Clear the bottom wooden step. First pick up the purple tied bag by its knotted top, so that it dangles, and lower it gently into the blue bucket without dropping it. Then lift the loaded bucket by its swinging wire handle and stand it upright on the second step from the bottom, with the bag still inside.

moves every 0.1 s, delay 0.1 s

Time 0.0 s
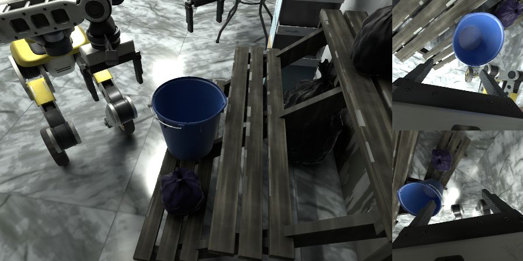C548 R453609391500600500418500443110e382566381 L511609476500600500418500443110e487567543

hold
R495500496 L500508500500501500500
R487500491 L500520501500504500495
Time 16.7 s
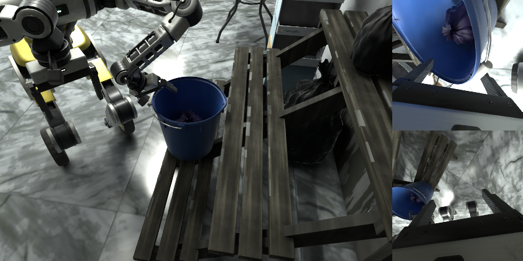C548 R430609375500600500418500443110e359567368 L471668458551577539414550515110e497588468

Re500498501 L502472497e501479504
L506470497
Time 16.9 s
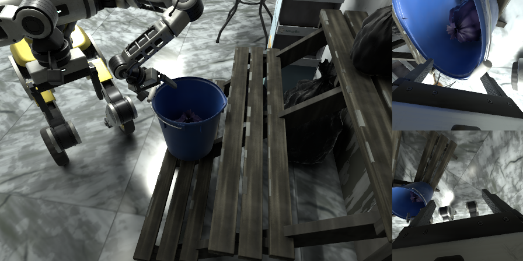C548 R430610375500600500418500443110e359567369 L471663458551577539415550515110e497584469

L512469498499501500473
L519472499494503501500
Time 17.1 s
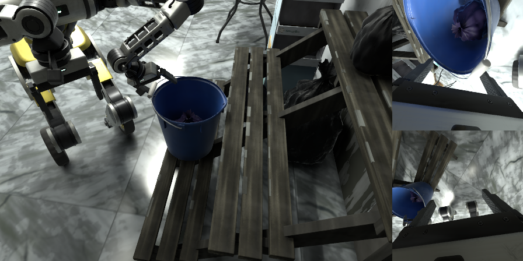C548 R430609375500600500418500443110e359567369 L473656457551577538414550515110e498579473

L524475499489506502460
L530481497487508503471
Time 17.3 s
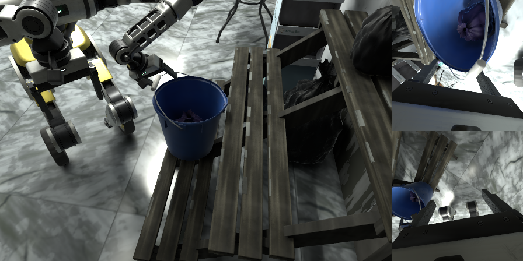C548 R430609375500600500418500443110e359567369 L477650457551580532414549515069e501575484

L534485495487508503466
L535489493487507503500
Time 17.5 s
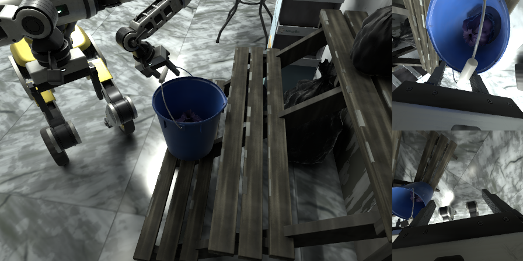C548 R430609375500600500418500443110e359567369 L484646456550584521414548515040e503574497

L533492492488507503494
L527496494491506502500
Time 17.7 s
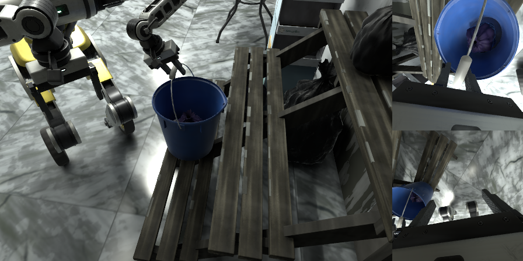C548 R430609375500600500418500443110e359567369 L491643454549587510413547515025e502576509

L520500496494504501500
L511501497
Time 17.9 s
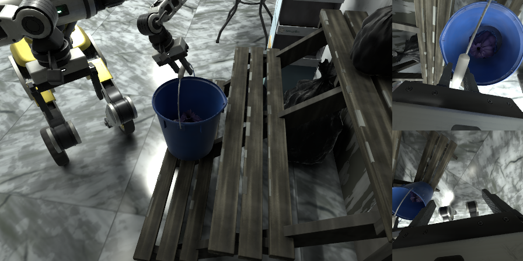C548 R430609375500600500418500443110e359567369 L497643453547588502413547516025e502578515

L503500499499500500500
hold
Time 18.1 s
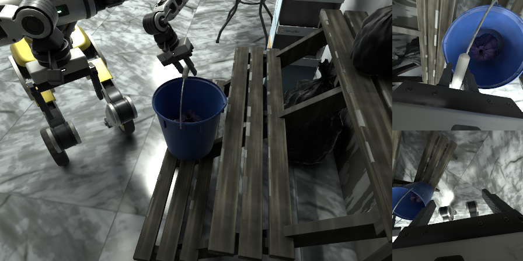C548 R430609375500600500418500443110e359567369 L499643452547588501413547516025e502578516

L500500500499500500474
hold
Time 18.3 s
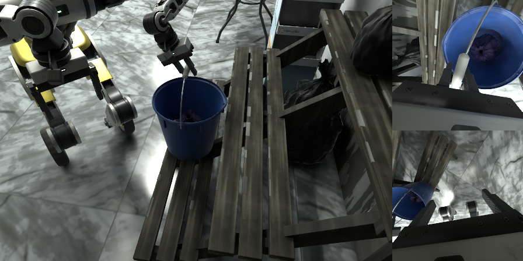C548 R430609375500600500418500443110e359567369 L499643452547588501413547516025e502578516

hold
hold
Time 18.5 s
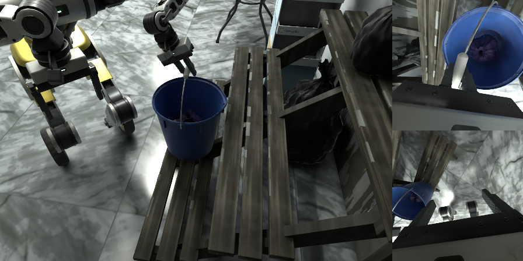C548 R430609375500600500418500443110e359567369 L499643452547588500413547516020e501578517

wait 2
L500491500
L500480500
L500465499e497489505
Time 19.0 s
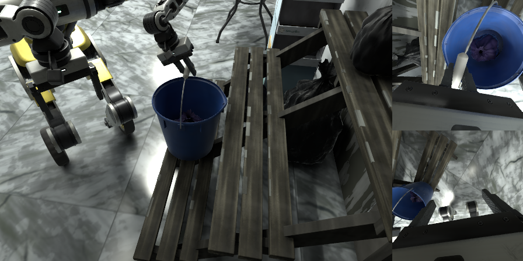C548 R430610375500600500418500443110e359567369 L499641453547588501413546516020e501578517

L499453499e496485504
L499447499e496485504
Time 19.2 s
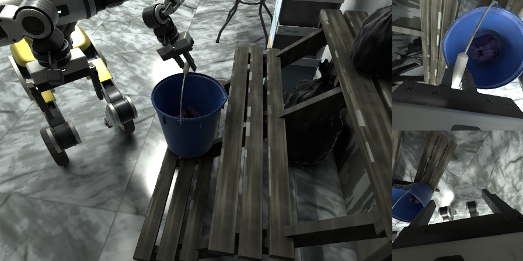C548 R430609375500600500418500443110e359566369 L499633452547588500413546516020e500575519

L500445500e495483502
L500444500
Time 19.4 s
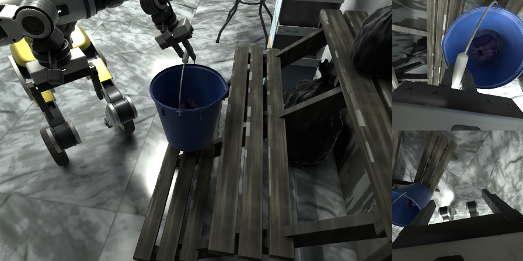C548 R430610375500600500418500443110e359567369 L498622452547588500413546516020e499571520

L500444500
L501445499
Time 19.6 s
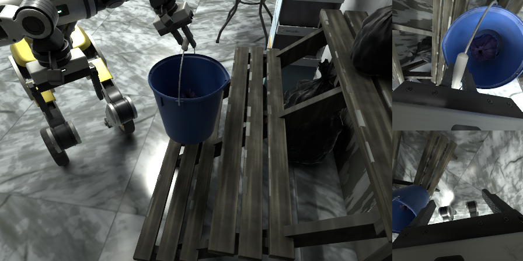C548 R430609375500600500418500443110e359567369 L498610452547588500413546516020e498568519

L502445498e493476495
L509447494e491472494
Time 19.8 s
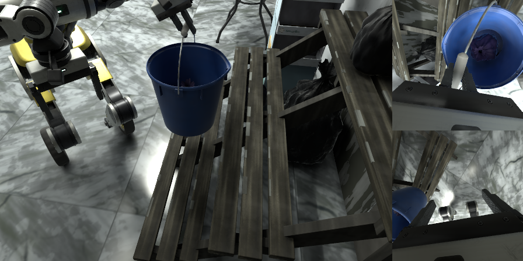C548 R430609375500600500418500443110e359567369 L499598452547588500413546516020e497563518

L519452489e492475490
L530465482e496483485
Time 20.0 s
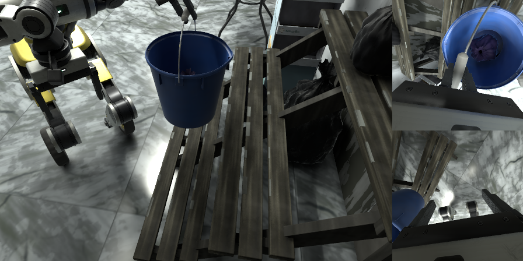C548 R430609375500600500418500443110e359566369 L502587451547588500413546516020e495557516

L539478476e499489481
L544489473e500493478
